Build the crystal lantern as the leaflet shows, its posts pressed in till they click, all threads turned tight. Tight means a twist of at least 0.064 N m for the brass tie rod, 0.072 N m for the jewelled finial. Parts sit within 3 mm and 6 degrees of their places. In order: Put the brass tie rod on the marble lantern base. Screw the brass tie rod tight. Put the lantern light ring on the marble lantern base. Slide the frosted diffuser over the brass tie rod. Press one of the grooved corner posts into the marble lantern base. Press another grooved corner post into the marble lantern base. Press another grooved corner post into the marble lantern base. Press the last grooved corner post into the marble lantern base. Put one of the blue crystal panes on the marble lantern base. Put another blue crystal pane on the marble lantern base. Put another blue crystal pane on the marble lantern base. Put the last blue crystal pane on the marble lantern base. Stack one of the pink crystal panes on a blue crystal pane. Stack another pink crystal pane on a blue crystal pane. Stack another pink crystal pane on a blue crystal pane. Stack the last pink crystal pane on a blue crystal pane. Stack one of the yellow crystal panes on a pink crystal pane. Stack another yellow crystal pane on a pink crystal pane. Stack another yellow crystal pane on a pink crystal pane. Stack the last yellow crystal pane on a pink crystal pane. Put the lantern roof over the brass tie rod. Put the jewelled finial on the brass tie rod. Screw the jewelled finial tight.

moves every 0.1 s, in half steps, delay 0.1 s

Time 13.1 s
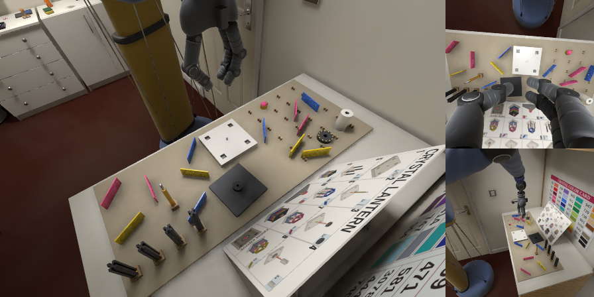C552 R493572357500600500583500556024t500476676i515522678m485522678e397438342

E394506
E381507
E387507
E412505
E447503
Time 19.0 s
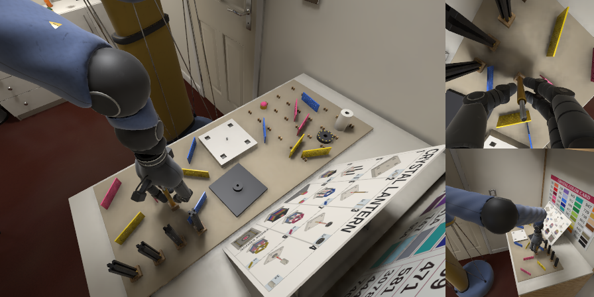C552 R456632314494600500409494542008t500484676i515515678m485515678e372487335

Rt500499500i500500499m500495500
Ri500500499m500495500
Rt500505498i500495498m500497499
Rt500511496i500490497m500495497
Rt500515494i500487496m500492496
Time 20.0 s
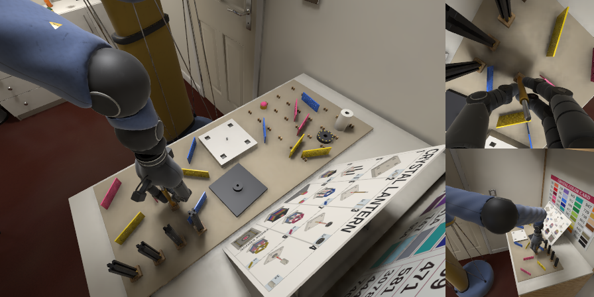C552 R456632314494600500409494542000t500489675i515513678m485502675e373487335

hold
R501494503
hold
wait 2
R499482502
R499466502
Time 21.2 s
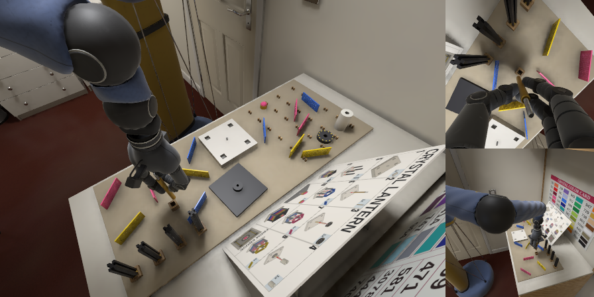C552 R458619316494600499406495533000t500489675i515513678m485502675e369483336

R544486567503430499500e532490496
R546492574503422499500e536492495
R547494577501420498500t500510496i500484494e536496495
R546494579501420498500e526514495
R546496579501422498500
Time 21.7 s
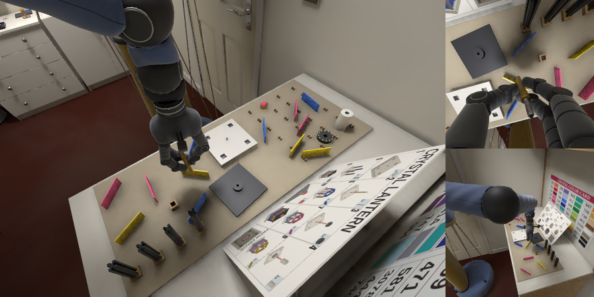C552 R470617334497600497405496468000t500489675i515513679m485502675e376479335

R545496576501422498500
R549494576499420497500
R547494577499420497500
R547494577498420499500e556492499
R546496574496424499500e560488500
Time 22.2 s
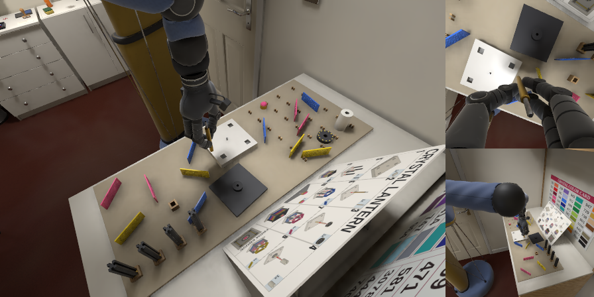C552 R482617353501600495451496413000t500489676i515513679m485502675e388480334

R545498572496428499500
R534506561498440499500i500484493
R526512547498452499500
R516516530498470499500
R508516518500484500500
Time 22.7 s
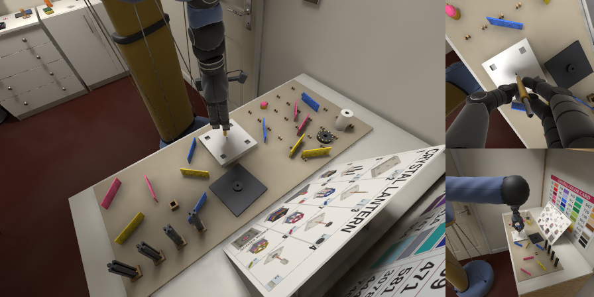C552 R492619368504600494505493400000t500489676i515513679m485502675e403479334

R503512508
R502506505
R500502504
hold
hold
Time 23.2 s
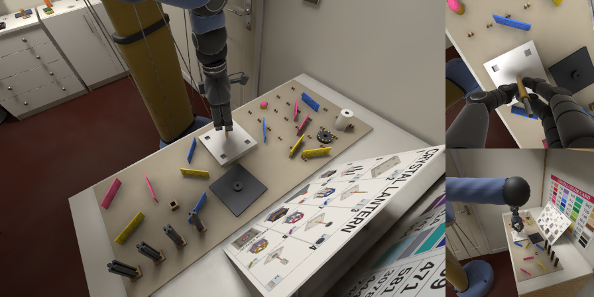C552 R493622369504600494509494401000t500489676i515513679m485502675e406481334

hold
hold
Ri500483493
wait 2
R499496502497498497500
R497496501495498496500
R497498503495500496500
R497498503495500496500
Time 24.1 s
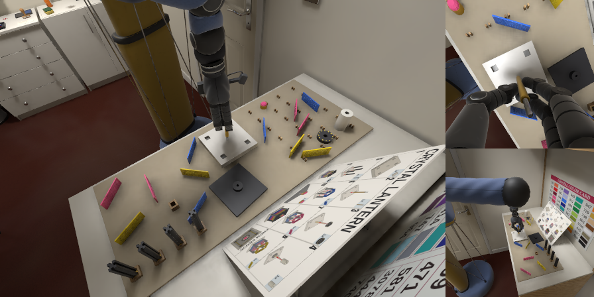C552 R493622369506600492509492401000t500489676i515513679m485502675e405481334

R499498504496500499500
hold
hold
R499496502
hold
Rt500510496i500483492
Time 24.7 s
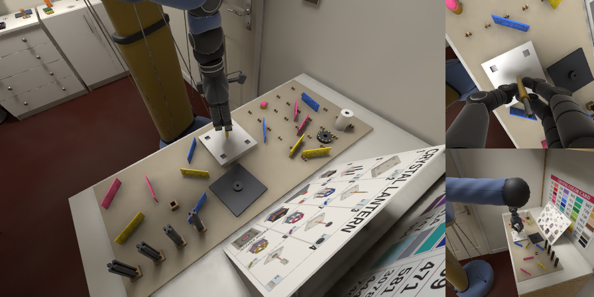C552 R493622369507599490509490401000t500489676i515513679m485502675e405481334

hold
hold
R499498502
R499500502
R499502504
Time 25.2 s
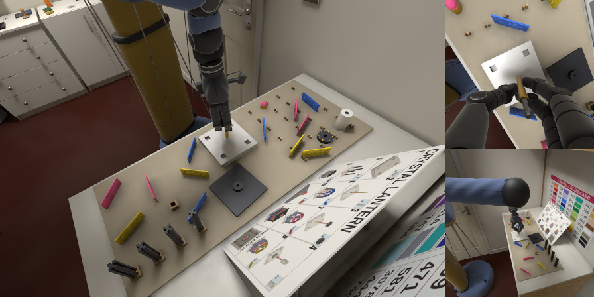C552 R493623369507599490509490401000t500488676i515512678m485502675e405482334

R500502504
R501502503
R499502502
R499504504
hold
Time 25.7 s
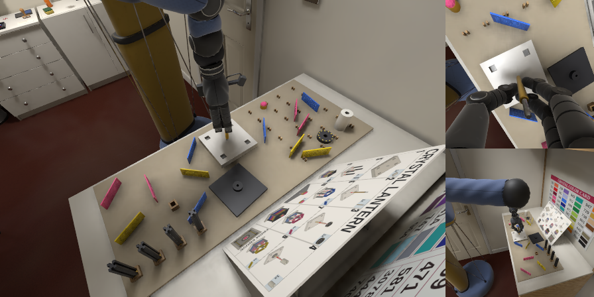C552 R493624369507599491509490401000t500488676i515512678m485502675e405482334

R501500503
hold
hold
hold
R499500504
R499502504
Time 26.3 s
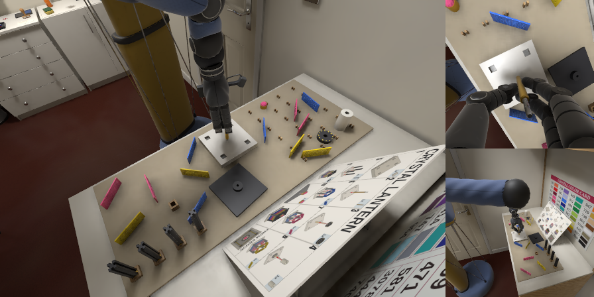C552 R493625369507599491509490401000t500488676i515512678m485502675e405483334

R499502502
R501502503
hold
hold
R499500502
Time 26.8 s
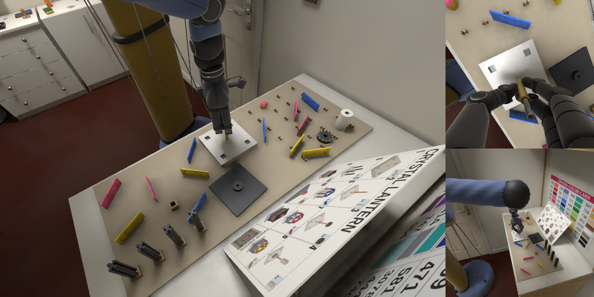C552 R493626369507599491509490401000t500488676i515512678m485502675e405484334

hold
hold
R500498504500528500500i500482491m500497498e509502499
R501498507500556500500
R504500510500576500500
R505498509500584500500e528512500
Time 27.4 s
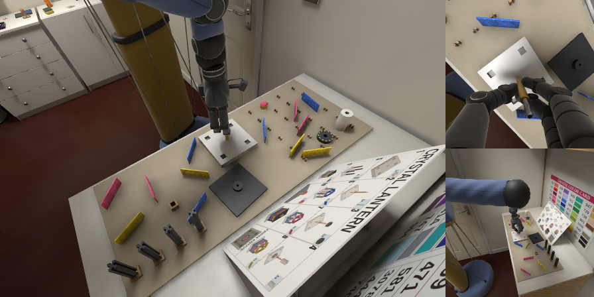C552 R493626369504599489483490402000t500488676i515512678m485501674e408484334

R506498507500588500500e527512502
R508498507500592500500e528514505
R509498506500594500500
R509500504499598502500
R510500502497600501500
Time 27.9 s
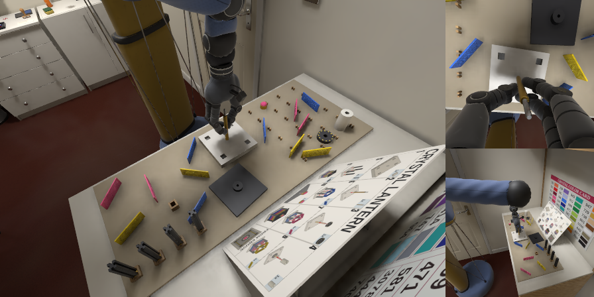C552 R494626371496599490416491446000t500488676i515512678m485501674e415487335

R511498500498602499500e510518502
R510498497500606500500e502518501
R509498495500608500500e496522500
R507498494500610500500e489522500
R506498491500612500500e486520499
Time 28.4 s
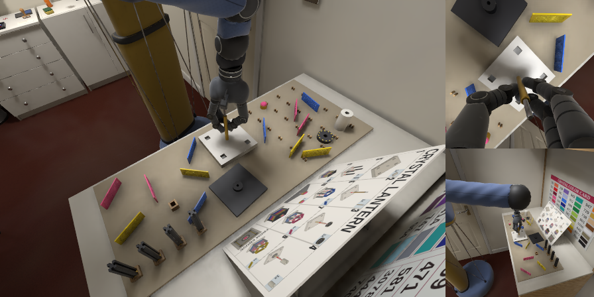C552 R496626371489599497407491537000t500489676i515513678m485502674e417492336

R504498491500612500500
R502498490500612500500
R500498489500612500500
R497498490500610500500i500480491e460518497
R497498492500606500500
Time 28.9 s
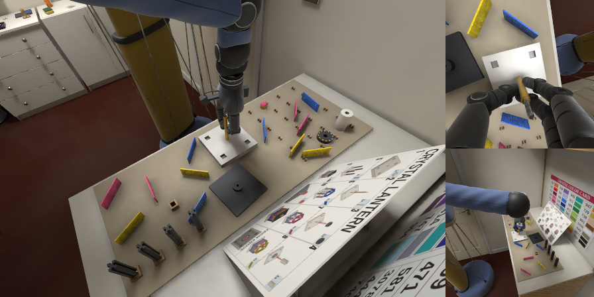C552 R497626369492599508483491598000t500489676i515513678m485502674e410498335

R495498491500606500500
R492498493500606500500
R491498494500606500500e451518500
R491498496500604500500e451512500
R490498498501600498500e454512501
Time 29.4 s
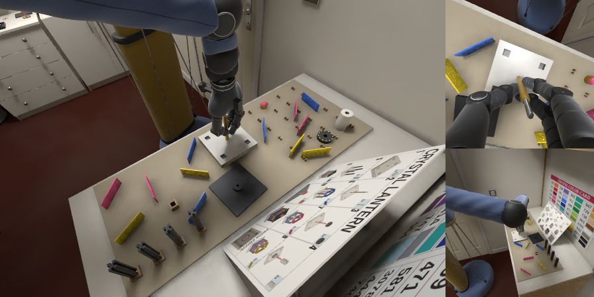C552 R496626367501599510571492570000t500489676i515513678m485502674e398503335

R489498500499598497500
R491498501500598500500
R490498503500596500500
R491498505500594500500e473514502
R491498505501592498500e481510503
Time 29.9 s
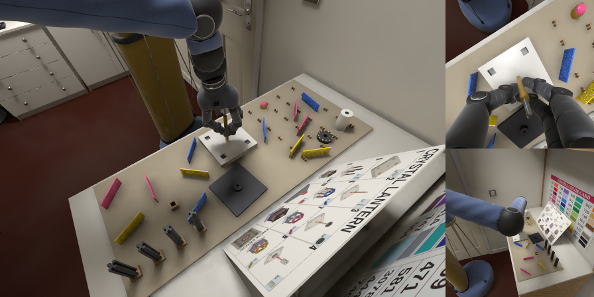C552 R494626366509599505599491489000t500489676i515513678m485502674e389506335

R493498508500592500500e488510502
R494498509500586500500e497514503
R497498507500568500500e499512502
R498498506498548499500e500506500
R499498504498524499500
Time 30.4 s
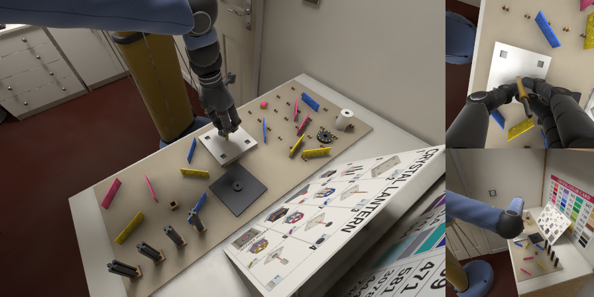C552 R493626367510599497567491426000t500488676i515512678m485501674e387509336

hold
hold
R499498502500498500500t500509497i500484492
Rt500504499i500493497m500499500
R499498502500496500500t500499500i500501500m500501500
R501498503500492500500t500498500i500502500m500502500
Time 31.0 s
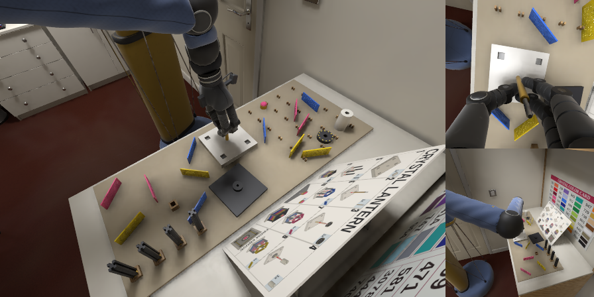C552 R493626367510599496562491422000t500488676i515513678m485501674e388509336

R502498501500476500500t500497500i500503500m500504500
R503498499500456500500t500496500i500503500m500505500
R503498499500434500500t500494500i500505500m500511502
R504496500500418500500t500495500i500503500m500511503e501486498
R505496498497410501500t500497500m500510503
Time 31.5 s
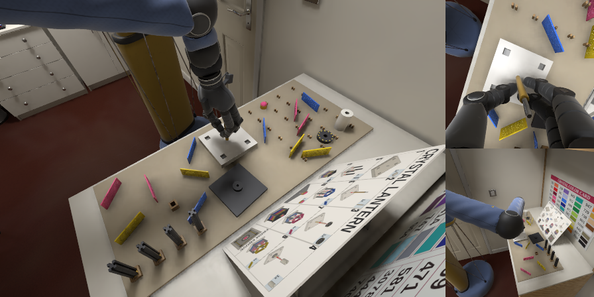C552 R493627367511599500583491445007t500483676i515517678m485507675e387509336

R507494499497408501500
R506498502499406502500m500504501
R508496501500402500500e522488498
R508496501500402500500e533484498
R509496506497400501500e538482498
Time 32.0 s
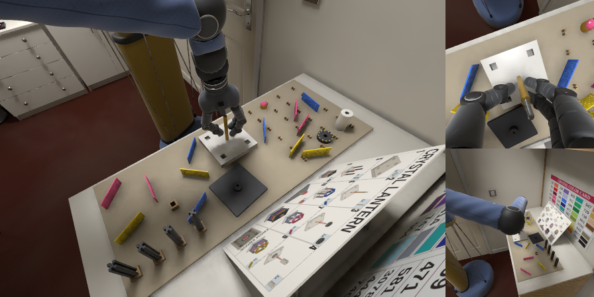C552 R495627366507600507596492526016t500480676i515519678m485518678e391505335

R508498507497398501500
R506496507497396501500
R505496509498396499500e539486500
R505496509498396499500e540484501
R504496510498394499500e542482502
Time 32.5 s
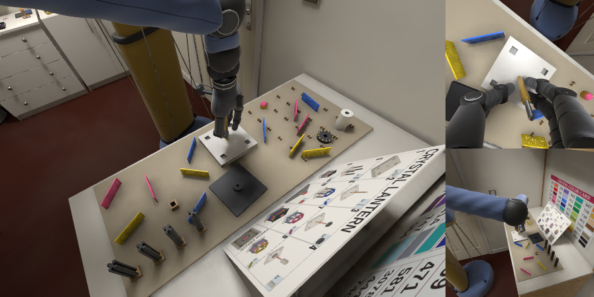C552 R497626367499600509536493593016t500480676i515519678m485518678e401501335

R502496512498392499500e538484502
R499496513498390499500e533486503
R497496512498392499500e533482503
R496496511498394499500
R494496510498394499500
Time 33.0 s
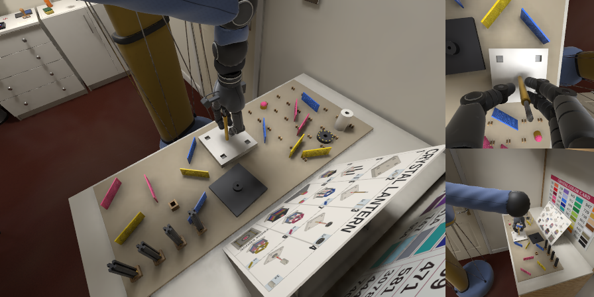C552 R497626369493600503443494582016t500480676i515519678m485518678e411496335

R494496510500394500500
R493498508500396500500e506484500
R493496506500398500500e504478500
R493496506500400500500e496482499
R491498505500400500500e491488496
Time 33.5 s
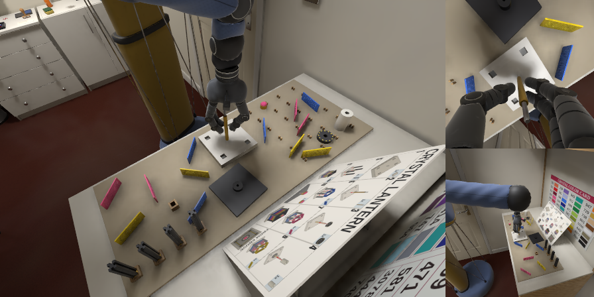C552 R496626370494600496400494500016t500480676i515519678m485518678e414491335

R493496501501400498500e486486499
R491498501500402500500
R494492500500410500500t500504500i500494500m500496500
R495500502500426500500e486490497
R497498501500448500500t500504500i500494500m500495500
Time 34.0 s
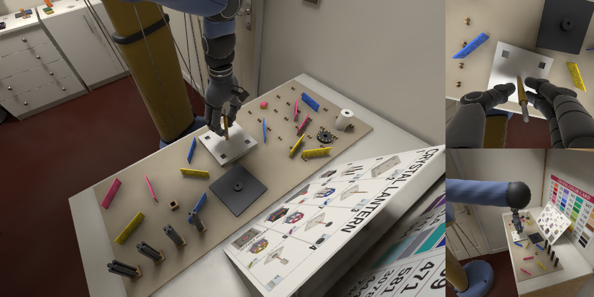C552 R494626370498600493437494422015t500481676i515518678m485518678e411487335

R499496502500474500500t500504500i500494499m500495500
Rt500504500i500499499m500495500
Rt500504500m500495500
Rt500499500m500495500
Rt500504498i500495498m500498499
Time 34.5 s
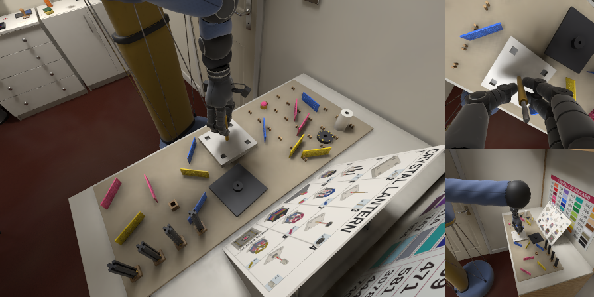C552 R493626370500600493457494410004t500486677i515514678m485510678e410486335

R501498503500510500500t500509496i500490497m500495497
R502498505500536500500t500515493i500487495m500492495
R504496506500562500500i500487495
R505496504500582500500t500514494m500495498e506512500
R505496504500592500500t500513494i500487495
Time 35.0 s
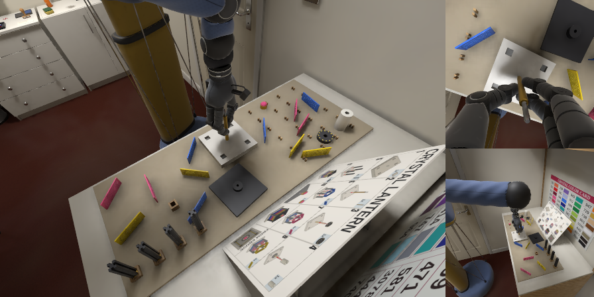C552 R494626370498600493437494423000t500488676i515513678m485503674e411487335

R507496503500598500500
R508496501500602500500
R506496500498602499500e504514501
R507496499498604499500
R506496496500606500500
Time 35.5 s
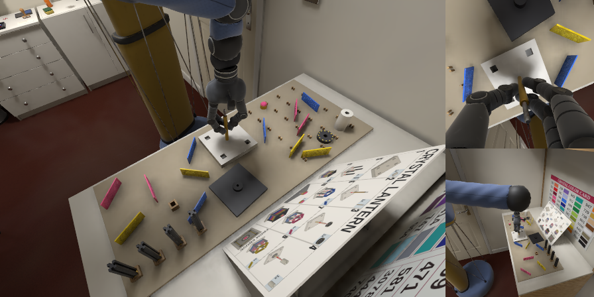C552 R496626370494600497400494500000t500489676i515513678m485502674e413491335

R504496495500606500500
R504496495500606500500e481520499
R502496494500606500500
R502496494500606500500
R500496494500604500500t500512495i500485494e473514498
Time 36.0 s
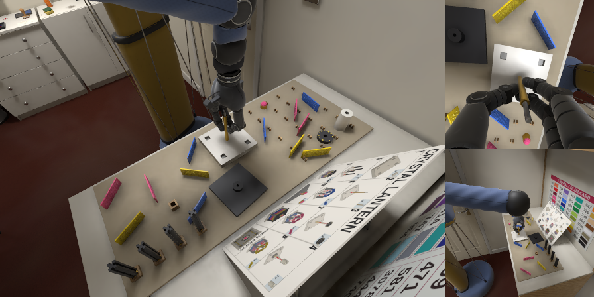C552 R497626369494600503444494583000t500489675i515513678m485502674e409496335

R499496493500604500500
R498496495498606499500
R496496494498606499500
R495496496500604500500e466514499
R494496498501602498500
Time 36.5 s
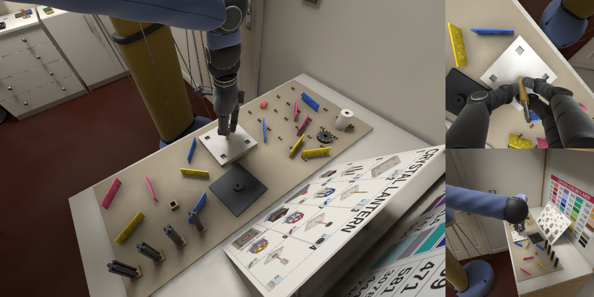C552 R496626367499600506535495593000t500490676i515514678m485502674e402501335

R494496498499600497500
R494496500498600499500e470514501
R494496500500600500500
R495496502500598500500
R495496502500594500500e482510501
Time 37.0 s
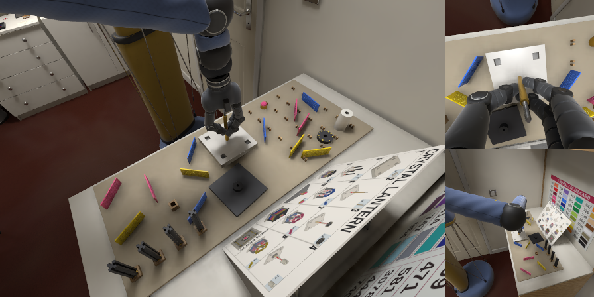C552 R495626367504600504596495528000t500489676i515514678m485502674e394505335

R494496504498594499500
R496496505498592499500
R496496505500594500500
R496496505500592500500e497508501
R498496506498578499500
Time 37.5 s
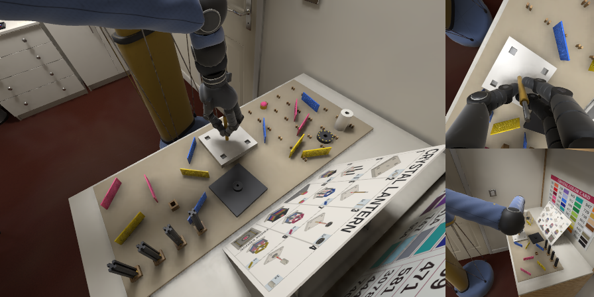C552 R493626367506600499584495446000t500489676i515513678m485502674e391508335

R499496504498558499500
R499496504500534500500
R499496502500514500500
hold
hold
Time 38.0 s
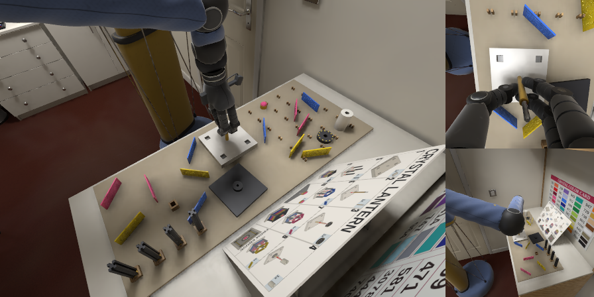C552 R493626368505600497551495414000t500489676i515513678m485502674e392510336

R499496502498498499500t500508496i500491496m500498499
R500496500498496499500t500501500i500498500m500499500
R500496500500496500500t500499500i500501500m500501500
R499496502500492500500t500498500i500503500m500503500
R499498502500474500500t500497499i500504499m500505500
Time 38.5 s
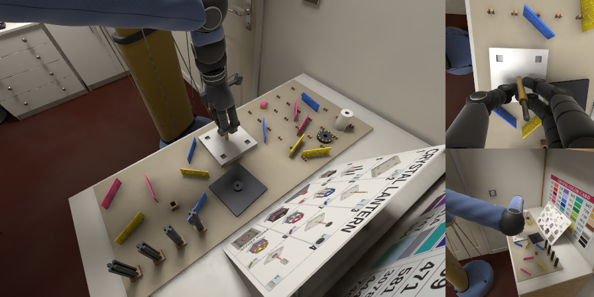C552 R493626368506600497552494415000t500487677i515514679m485502674e392509336

R500498500500454500500t500495499i500506499m500510501
R501496498500432500500t500494500m500511503e494486498
R503496497498416499500t500496500i500502500m500510503
R505496498498408499500m500507502
R504498500500408500500
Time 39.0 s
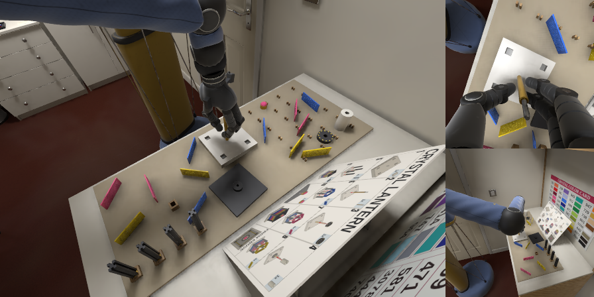C552 R494626367507600499586494449014t500480676i515520678m485514677e391507335

R506496500500406500500i500499500m500503501e507488499
R506496500500406500500
R508496501500404500500
R505498504499404502500e522488498
R507496505498402499500
